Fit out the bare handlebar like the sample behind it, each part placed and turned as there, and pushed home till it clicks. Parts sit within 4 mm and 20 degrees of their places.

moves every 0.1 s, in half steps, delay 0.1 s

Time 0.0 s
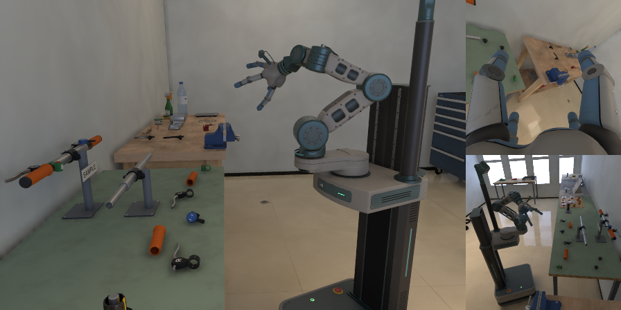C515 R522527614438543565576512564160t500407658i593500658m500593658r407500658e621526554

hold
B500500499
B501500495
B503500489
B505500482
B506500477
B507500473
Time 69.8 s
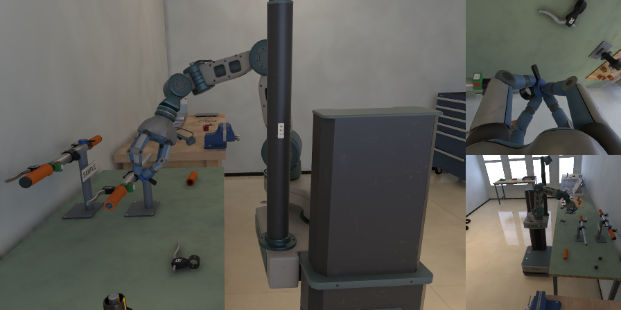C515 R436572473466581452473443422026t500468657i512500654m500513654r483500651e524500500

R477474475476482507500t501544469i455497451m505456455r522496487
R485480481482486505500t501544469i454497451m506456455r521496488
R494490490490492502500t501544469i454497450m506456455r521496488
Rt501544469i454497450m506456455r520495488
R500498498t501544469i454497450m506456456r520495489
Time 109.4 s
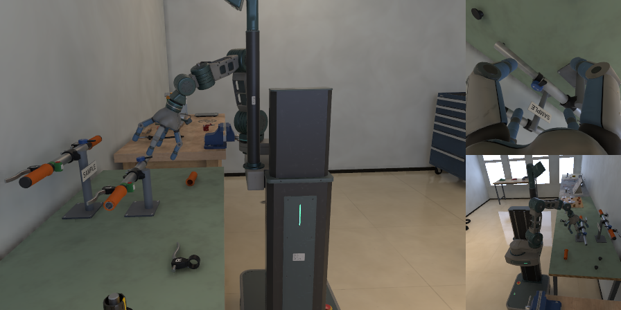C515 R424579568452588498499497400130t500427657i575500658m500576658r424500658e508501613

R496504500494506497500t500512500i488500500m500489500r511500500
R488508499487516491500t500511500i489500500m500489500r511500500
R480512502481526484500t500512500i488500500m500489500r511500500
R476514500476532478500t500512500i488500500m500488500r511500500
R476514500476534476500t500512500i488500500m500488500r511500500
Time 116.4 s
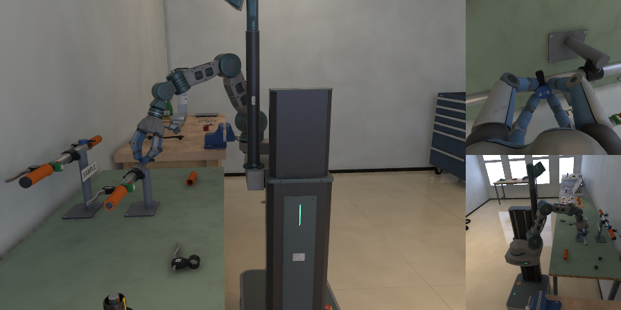C515 R412588567469592476432461438029t500475657i525500658m500523658r477500657e493505614

R500500500t500497500i503500500m500503500r497500500
Rt500495500i504500500m500505500r495500500
Rt500487500i512500499m500514499r486500500
Rt500491500i510500499m500512499r488500499
R502498500m500508500r492500500
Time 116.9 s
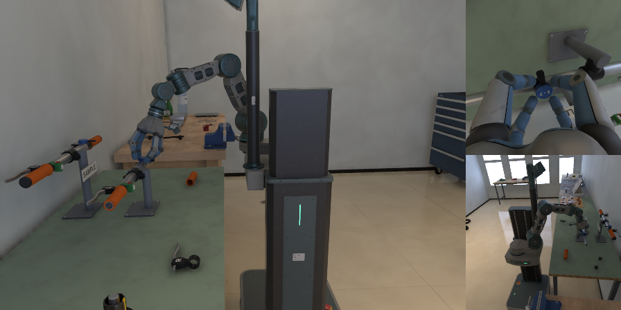C515 R412588567469592476432461438049t500465657i533500658m500533658r467500658e493505614

Ri502500500
R504490502
R508476505
R513464511
R513462511t500500501
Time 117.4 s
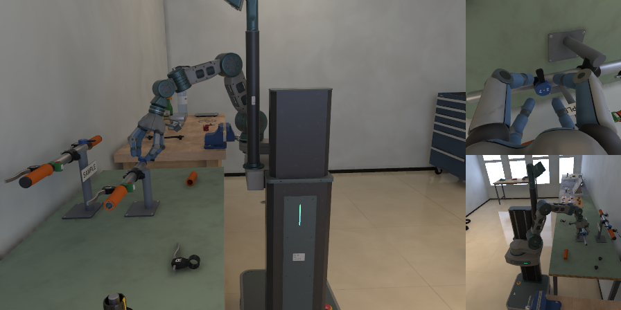C515 R413584568469592476432461438056t500463657i538500657m500538658r462500658e495505615

R509472507
R504488504
hold
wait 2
Rt500497501i505500502m500502501r495500501
Rt500484504i522500504m500516504r481500503
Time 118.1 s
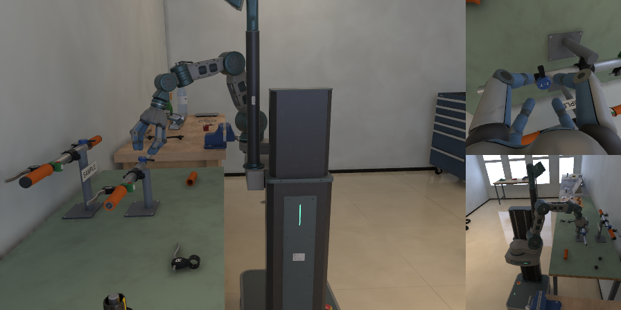C515 R415580569469592476432461438056t500463658i537500657m500538658r462500658e498503617

Rt500464504i554500499m500536504r451500501
Rt500457500i567500489m500547500r428500486
Rt500462495i558500482m500540496r436500479
Rt500478495r464500483
Rr485500490
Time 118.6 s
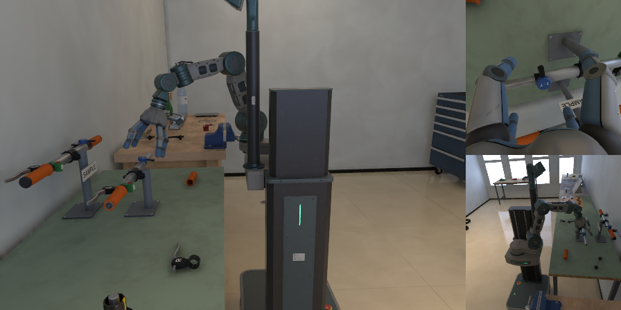C515 R415580569469592476432461438147t500417660i603500653m500583661r395500652e498503617

Ri510500492r492500493
R500498500i507500494m500502499r493500495
R502494500500498500500t500512500i506500495m500489499
R506488501
R508482505502496502500t500511500m500489500
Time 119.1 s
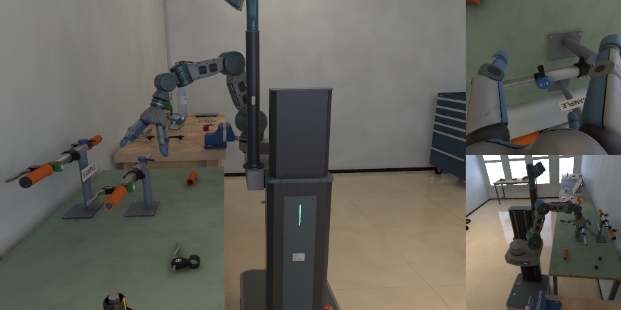C515 R415579569469592476432461438160t500410658i622500640m500591658r376500638e498503617

R510480505t500511500m500489500
R508480503502496500500t500511500m500488500
R508480503504496500500t500511500m500489500
R504474524508490499500t500511500m500489500
R497462558512480501500t500511500m500489500
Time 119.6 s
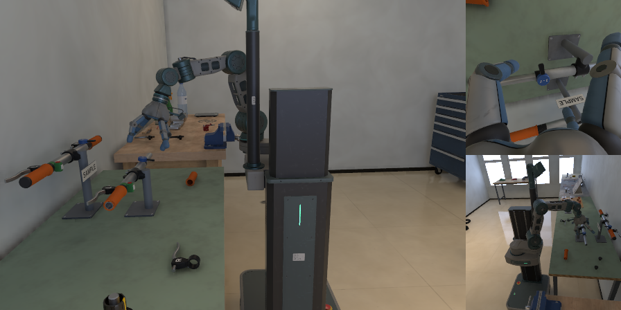C515 R417574570469592477434462435122t500430658i624500639m500572658r376500638e500502618

R479474588516472501500t500511500m500489500
R456510600520466500500t500511500m500489500
R438544595522462500500t500511500m500489500
R431564588522462500500t500512500m500488500
R430574580522460498500t500512500m500488500
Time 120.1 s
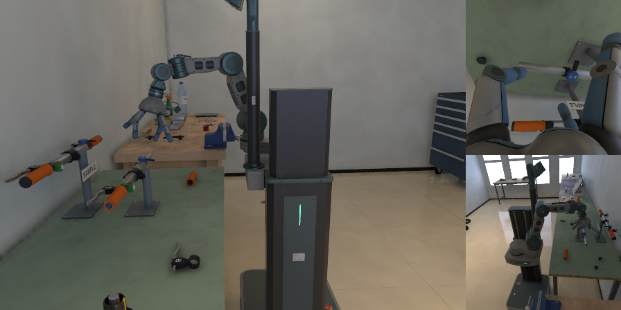C515 R409574592474595484455474415089t500447658i624500638m500556658r376500638e494505624

R428582570522460498500t500506500m500488500
R427590558522462498500t500506500m500494500
R430594550520466498500m500494500
R439588537516472499500t500505498m500494498
R450576522512478499500t500513496i497500502m500481494r503500503
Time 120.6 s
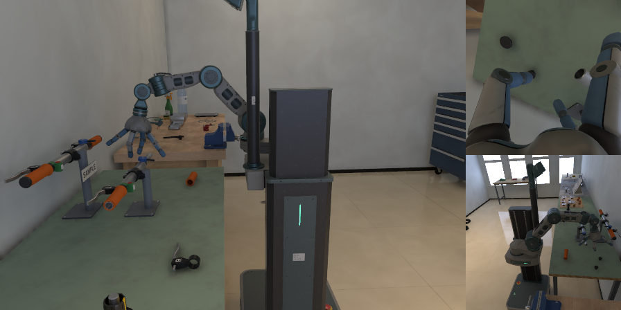C515 R391596610481598494488492401063t500460658i624500638m500542658r376500638e473519625

R461560509508484501500t500501500i500500499m500498500r501500500
R470548502506488501500t500496501i501500499
R480532502504494502500
R490516499m500504501r499500499
hold
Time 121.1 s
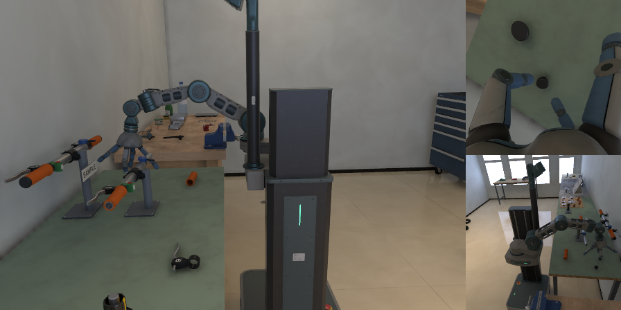C515 R381611614483599499503499400055t500462657i624500638m500537657r377500639e462532623

hold
hold
R498512500t500504500m500495500
R496524498
R494530499t500504500m500495500
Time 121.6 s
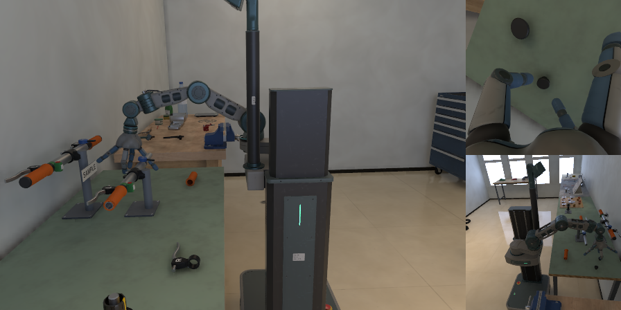C515 R381613614483599499503499400056t500462657i624500638m500537657r376500638e462532623

R494528499t500504500m500495500
R496526500t500504500m500495500
R496524500t500504500m500495500
R498514500t500504500m500495500
Rt500504500m500495500
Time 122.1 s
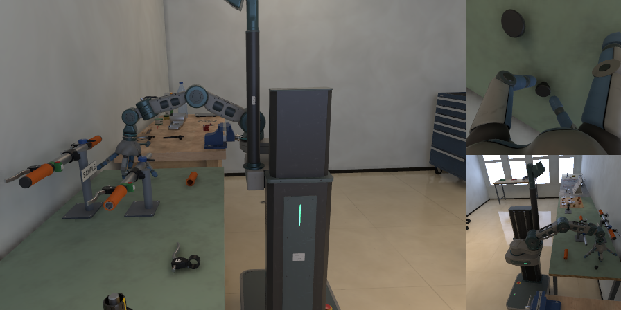C515 R379620614483599499503499400041t500469657i624500638m500529657r376500638e459537622

Rt500504500m500495500
Rt500504500m500495500
Rt500504500m500495500
Rt500504500m500495500
Rt500506497i499500501m500489495
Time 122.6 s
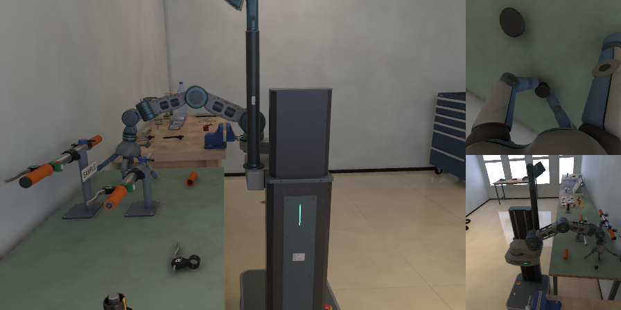C515 R379621614483598499503499400029t500475657i624500638m500523658r376500638e459537622

Rt500522488i495500505m500466478r503500502
Rt500535476i493500506m500450456r506500505
Rt500538472i493500506m500448448r507500506
R500496500t500535475i493500505m500449452r507500505
R502480502t500530481i493500505m500454461r507500505
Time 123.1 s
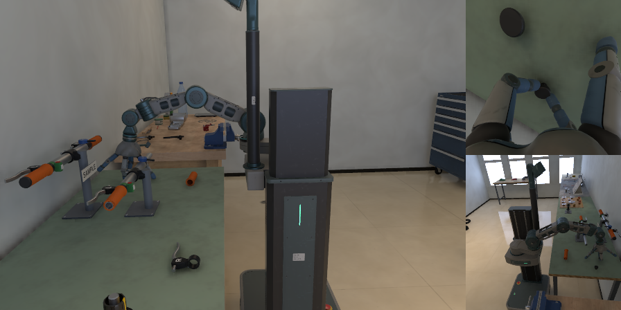C515 R379621614483598499503499400023t500479655i617500644m500520657r382500643e459537622

R504460506500498504500t500525486i493500505m500459469r507500505
R514446523499498512500t500520490i493500505m500465477r507500505
R528440542498498520500t500516493i493500505m500470482r507500505
R541440563498496528500i493500504r507500504
R550442574501496534500t500517492i495500503r507500504
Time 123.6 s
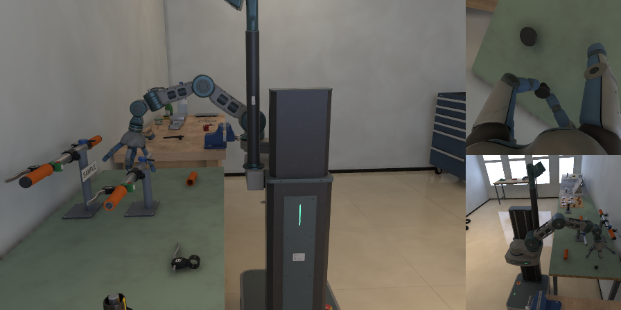C515 R383609620472596498504499400024t500477656i607500651m500520657r393500651e467526627

R557446580505496534500t500520490m500468479r507500504
R557450582507496532500t500518491i497500501m500471482r506500503e600436546
R557452582510498527500i498500501
R555454582516500521500i498500501
R555454584521500516500i497500501r502500501
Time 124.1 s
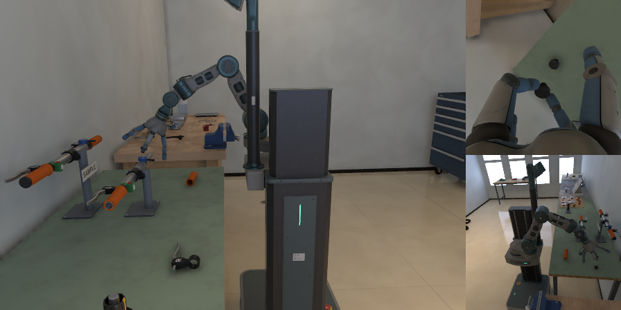C515 R397594641445583503506508401024t500477656i601500654m500520657r401500655e494507641

R553456584525500510500
R553456582528504502500t500522488m500465476
R553456582532506495500t500526485i498500501m500460470
R551456580533508491500t500529482m500456464
R549458578535508485500t500532479m500452458
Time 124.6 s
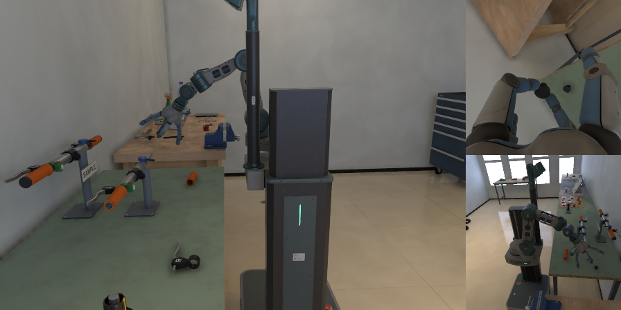C515 R411582664441577524504533406023t500478656i598500656m500520657r403500656e513501645

R548460576537510481500t500535475m500449451
R546462572534512479500t500536474m500448448
R544462571532512479500
R540466569530512479500m500447447
R533472555525510482500
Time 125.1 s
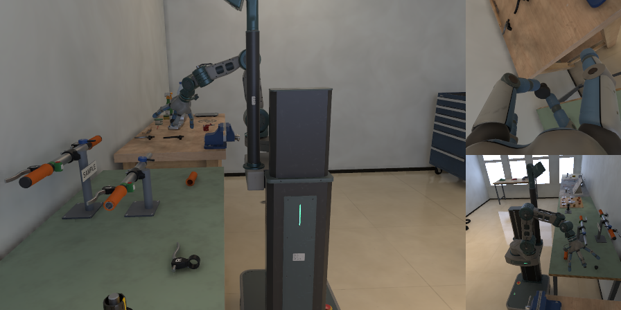C515 R424571685457574552504559419023t500478655i597500656m500520657r403500656e517500644

R525480540517508487500
R514490523509504491500
R505496508t500534477m500449451
Rt500529482i496500502m500453459r503500501
Rt500525486i493500503m500458467r506500502
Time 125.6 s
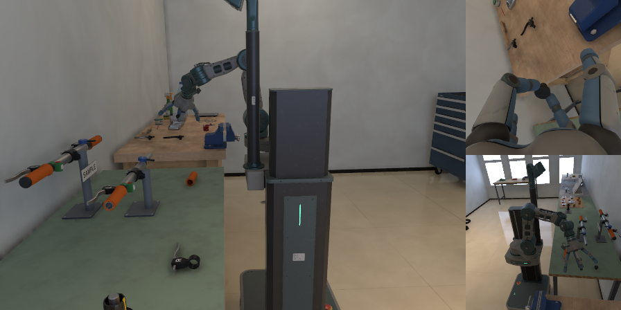C515 R429567692466572561507567426023t500478655i597500656m500520657r403500656e515500643

Rt500520490m500464475
Rt500516493i498500501m500470481r503500501 B498500500
Ri502500499r499500500 B494500500
Ri504500498r497500499 B489500500
B484500500
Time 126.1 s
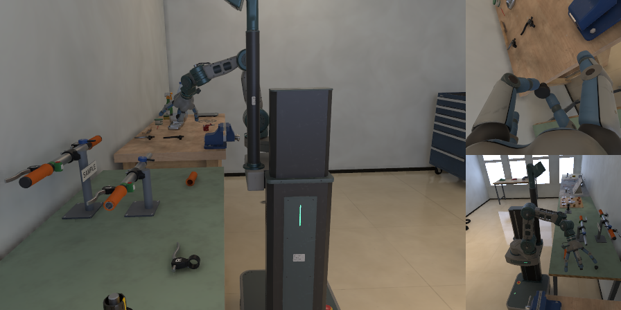C515 R429567691466571561507567426024t500477656i593500658m500520657r407500658e515500642

Ri503500498r497500499 B480500501
B475500501
B471500501
B467500501
B463500501
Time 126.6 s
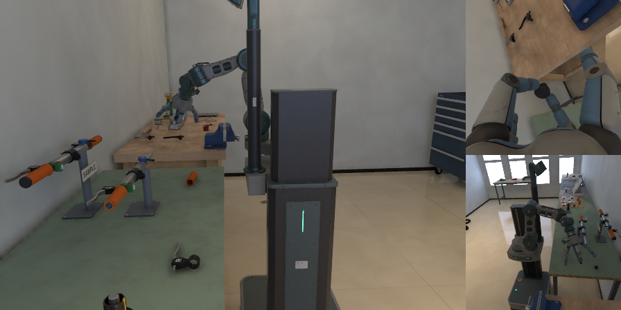C515 R429567677466571561507567426024t500477656i596500656m500520657r404500657e515500630

B460500501
B456500501
B452500501
B449500501
B446500501
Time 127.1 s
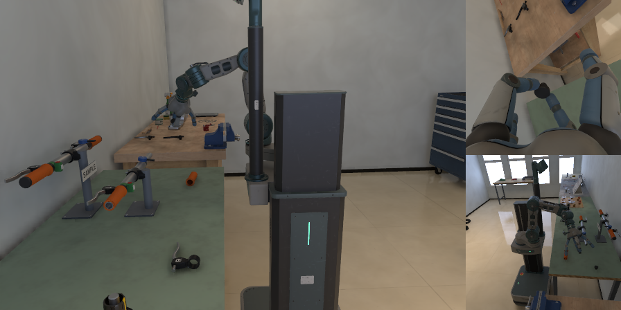C515 R429567652466571561507567426024t500477656i596500656m500520657r404500657e515500606

B442500501
B440500501
B438500501
B435500501
B433500501
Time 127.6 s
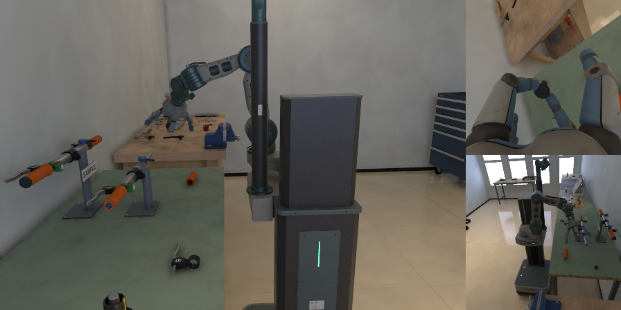C515 R429567618465572561507567426024t500477656i596500656m500520657r404500657e516500573

B432500502
B430500502
B429500501
B428500501
B427500502
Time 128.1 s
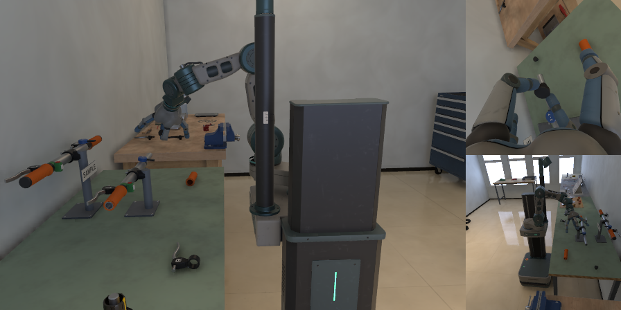C515 R430567578465571561508567426024t500477656i596500656m500520657r404500657e516500534

B427500502
B427500502
B428500501
B428500501
B429500501
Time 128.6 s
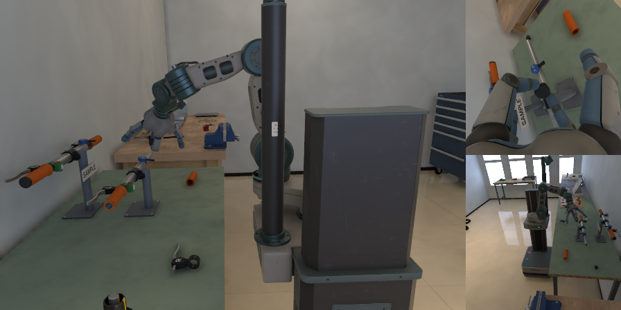C515 R430567536465571560508567426024t500477656i596500656m500520657r404500657e517500493

B430500501
B431500502
B432500502
B434500501
B437500501
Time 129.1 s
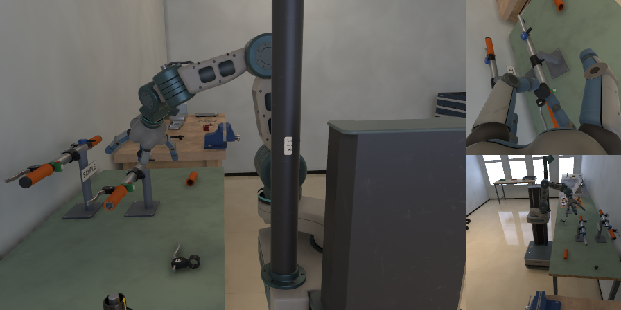C515 R431567497464571560508567426024t500477656i596500656m500520657r404500657e518500453

B440500501
B442500501
B444500501
B448500501
B451500501
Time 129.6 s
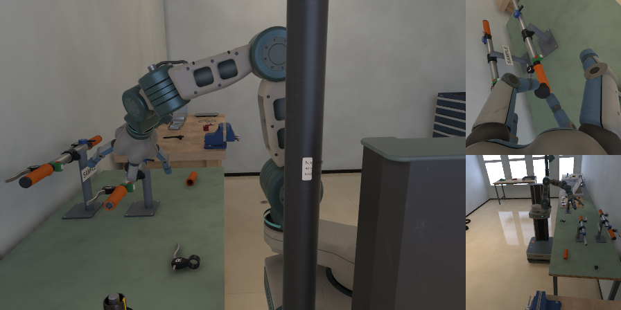C515 R431567463464571560509567426024t500477656i596500656m500520657r404500657e519500420

B454500501
B458500501
B462500501
B466500501
B470500501
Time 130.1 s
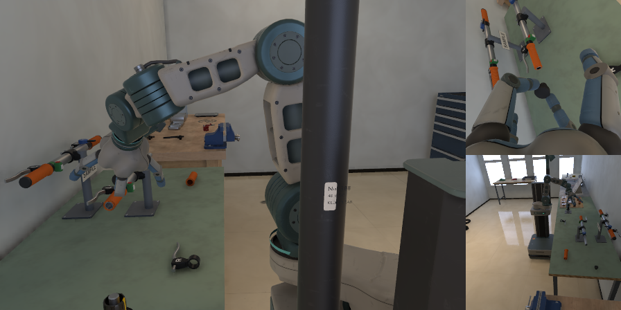C515 R432567439464571560509567426024t500477656i596500656m500520657r404500657e519500395

B475500500
B479500500
B483500500
B487500500
B492500500
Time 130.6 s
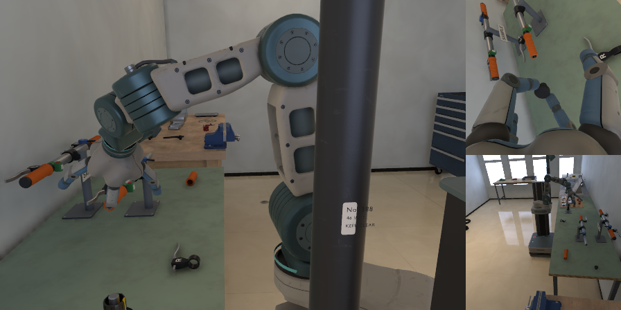C515 R432567426464571560509567426024t500477656i596500656m500520657r404500657e520500381

hold
hold
R491514514508498496500
R481526525518496493500
R474536533525494489500
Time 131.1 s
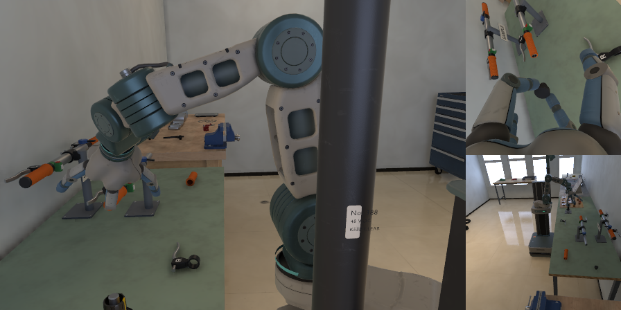C515 R431569427465570562511569429024t500477656i596500656m500520657r404500657e518500379

R472538537531492486500t500519490i501500500m500467478r499500499
R474536537533492486500t500523487m500462473
R474534535535492484500t500527484m500458467
R476534533535494484500t500531481m500454461
R478534533535494484500t500533478m500450454
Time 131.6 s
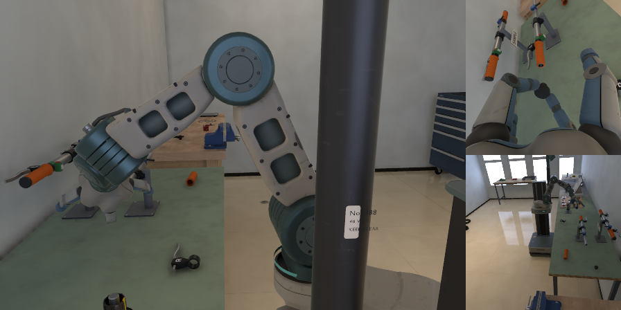C515 R424578437469554578526584452023t500478656i597500656m500520657r403500656e501506376

R478532533533494482500t500536474m500448447
R478532533533496482500
R478532533533498482500
R478534537533498482500
R480536543533498482500
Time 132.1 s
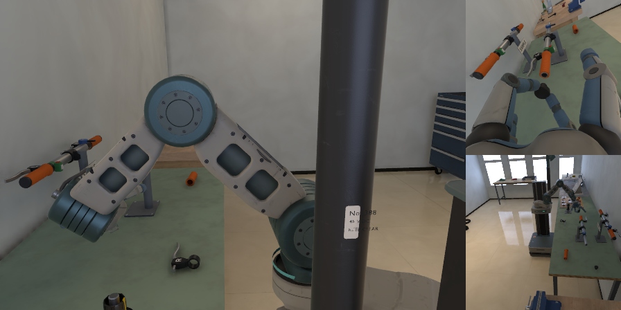C515 R418587447474534590542588479022t500478655i597500656m500520657r403500656e481519374

R482538545531498482500
R486532541525500485500
R490524535519500489500
R497514520512500493500
Rt500534477i499500500m500449450r501500501
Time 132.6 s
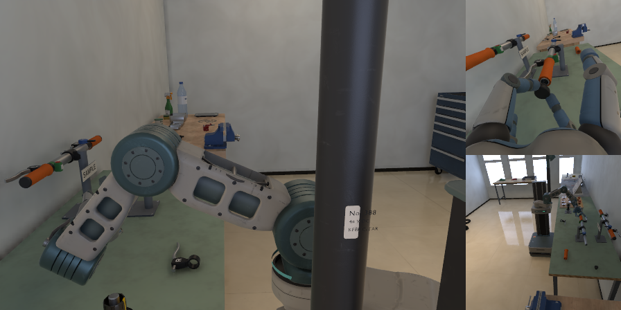C515 R415595458477516596555584499022t500478655i597500656m500520657r403500656e467538377

R500498500t500529482i496500502m500453458r504500502
R500498500t500524487i492500503m500458467r508500503
R500500502t500520490m500464474
R501500510498498502500t500515493i498500501m500470480r502500501
R501500516498496502500t500516493i503500499r497500499
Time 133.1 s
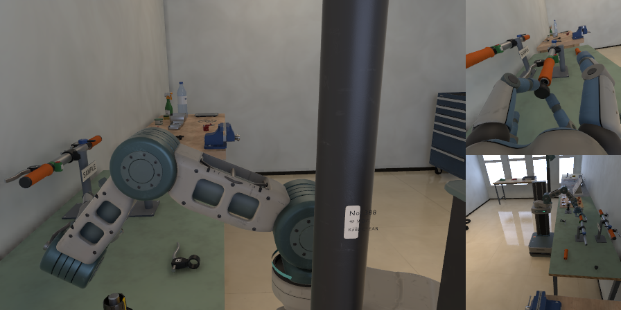C515 R414595458477515596555584500023t500477656i590500658m500520657r409500658e467540377

R501500520
R499500518500498500500i504500498m500471481r496500498
R499502514t500518491i504500499
R498504508
R500502504
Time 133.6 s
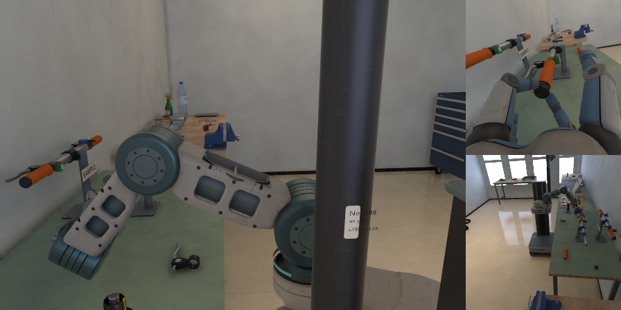C515 R414595463475516596554584500024t500476657i596500657m500519656r405500656e468539381

R500498502
Ri501500499m500472482r499500500
R500498502
hold
hold
